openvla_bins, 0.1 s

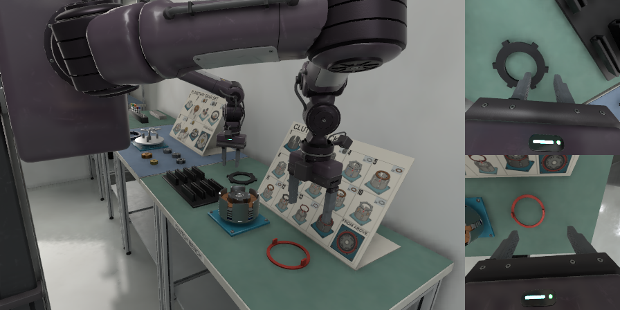R 173 118 685, -3 94 33, 58 29 -76, 88. L -7 33 1210, -4 94 33, -97 -12 22, 41. Base. Camera 495, 3 -94 -33

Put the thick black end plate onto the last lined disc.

128 128 128 128 128 128 205 127 135 131 128 127 127 94 128 128 128
